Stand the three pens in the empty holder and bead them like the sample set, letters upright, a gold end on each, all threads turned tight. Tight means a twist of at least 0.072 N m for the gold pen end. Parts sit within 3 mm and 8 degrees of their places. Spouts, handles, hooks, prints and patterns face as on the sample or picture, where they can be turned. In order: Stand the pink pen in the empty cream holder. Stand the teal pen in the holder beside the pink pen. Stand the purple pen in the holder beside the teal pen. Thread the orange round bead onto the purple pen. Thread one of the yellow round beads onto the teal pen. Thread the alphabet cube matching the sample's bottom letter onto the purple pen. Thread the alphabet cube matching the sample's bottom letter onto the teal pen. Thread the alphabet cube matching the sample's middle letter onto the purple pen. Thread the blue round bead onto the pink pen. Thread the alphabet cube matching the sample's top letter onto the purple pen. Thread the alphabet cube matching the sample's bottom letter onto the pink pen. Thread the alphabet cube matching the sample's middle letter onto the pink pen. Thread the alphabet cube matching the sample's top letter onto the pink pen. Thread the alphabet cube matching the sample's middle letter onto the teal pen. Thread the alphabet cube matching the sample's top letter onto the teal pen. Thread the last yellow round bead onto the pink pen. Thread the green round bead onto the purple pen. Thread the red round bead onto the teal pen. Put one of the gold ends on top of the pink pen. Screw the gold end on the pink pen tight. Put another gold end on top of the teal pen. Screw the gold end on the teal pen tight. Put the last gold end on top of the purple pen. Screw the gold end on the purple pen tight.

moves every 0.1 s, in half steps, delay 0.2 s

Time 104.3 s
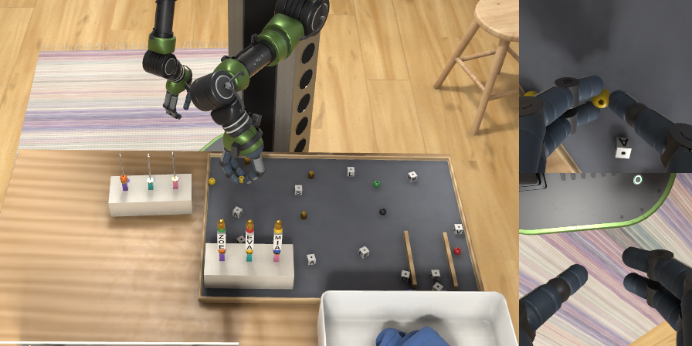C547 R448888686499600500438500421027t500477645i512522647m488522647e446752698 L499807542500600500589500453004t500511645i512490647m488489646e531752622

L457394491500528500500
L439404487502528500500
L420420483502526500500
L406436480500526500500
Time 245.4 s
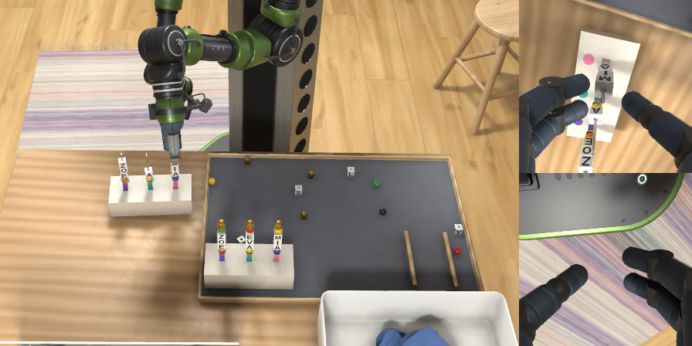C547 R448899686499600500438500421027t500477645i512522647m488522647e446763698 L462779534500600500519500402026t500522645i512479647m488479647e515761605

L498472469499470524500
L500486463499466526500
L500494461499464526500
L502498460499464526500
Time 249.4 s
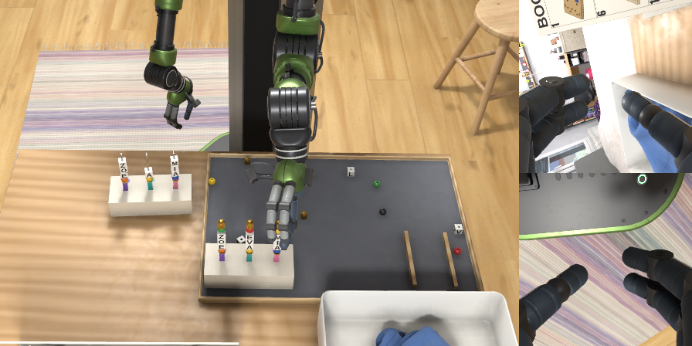C547 R448899686499600500438500421027t500477645i512522647m488522647e446763698 L519763463489537408525591534026t500522645i512479647m488479647e527758589

L572508497497462522500
L572508499497462522500
L571508503495462523500
L573508505495462523500
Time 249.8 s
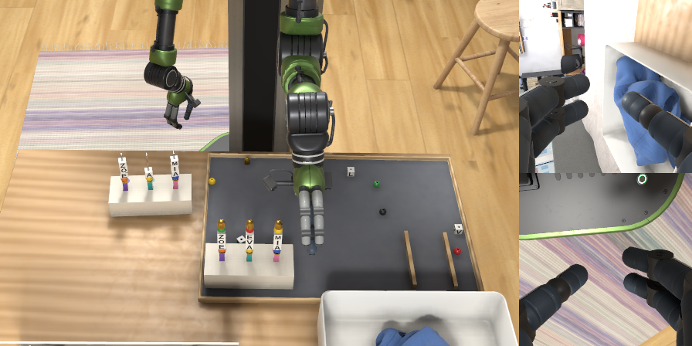C547 R448899686499600500438500421027t500477645i512522647m488522647e446763698 L533764461506536407503593536026t500522645i512479647m488479647e529758588

L572510507497462524500
L572512509497462522500
L571514513497462522500
L570514515497462522500
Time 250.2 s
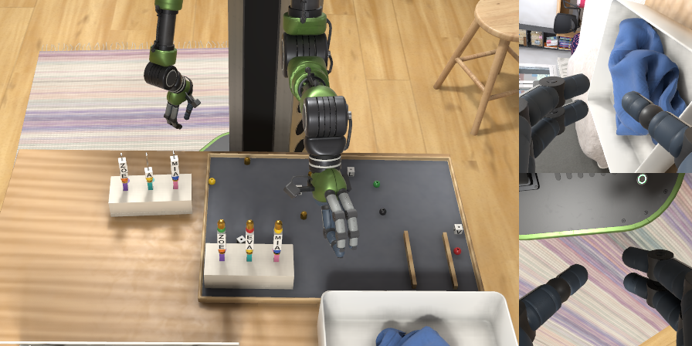C547 R448899686499600500438500421027t500477645i512522647m488522647e446763698 L546765461523536409480593532026t500522645i512479647m488479647e532758588

L568514516497462524500
L567516520497462524500
L567516522495462523500
L565516524495462522500
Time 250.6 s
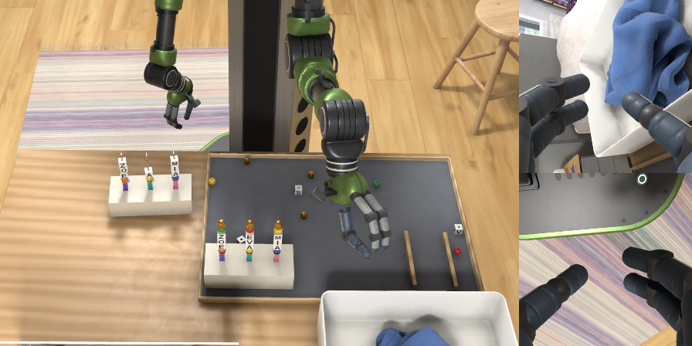C547 R448899686499600500438500421027t500477645i512522647m488522647e446763698 L560768463538539416461589524026t500522645i512479647m488479647e534757587

L562518525497462522500
L560520527497464524500
L559520529497462524500
L559520531497462524500
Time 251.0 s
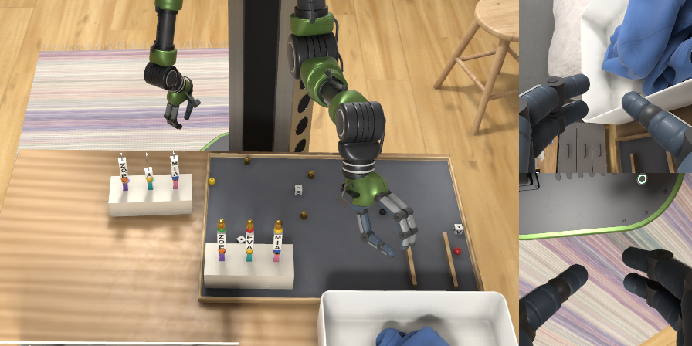C547 R448899686499600500438500421027t500477645i512522647m488522647e446763698 L572771467551544426444582510026t500522645i512479647m488479647e536757587

L557520530495462523500
L555520532495462522500
L550522533497462522500
L548522535497462524500
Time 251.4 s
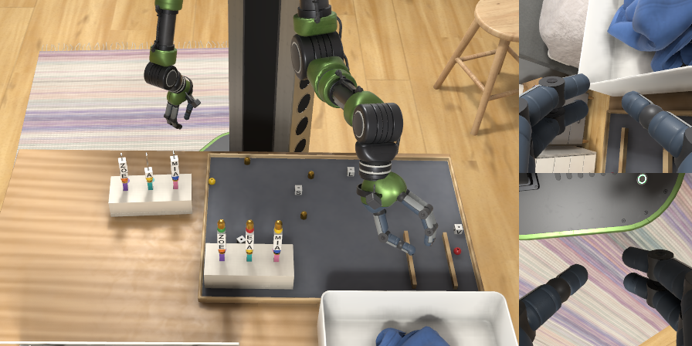C547 R448899686499600500438500421027t500477645i512522647m488522647e446763698 L583775472560552439431572494026t500522645i512479647m488479647e539757587

L548522537497464524500
L546520536495464523500
L542520535495464522500
L527514526497476516500
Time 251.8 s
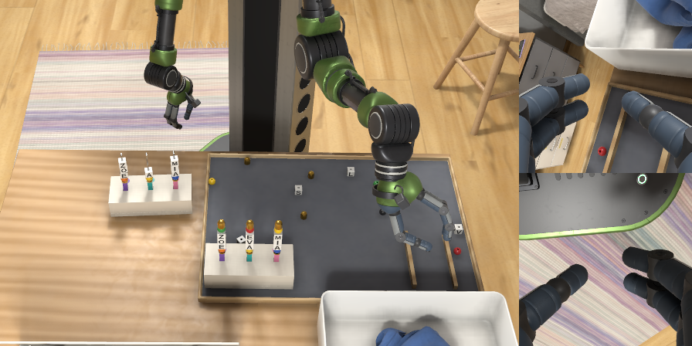C547 R448899686499600500438500421027t500477645i512522647m488522647e446763698 L592779478565560453425562475026t500522645i512479647m488479647e541757588

L511508515498488508500
hold
L500500502
hold
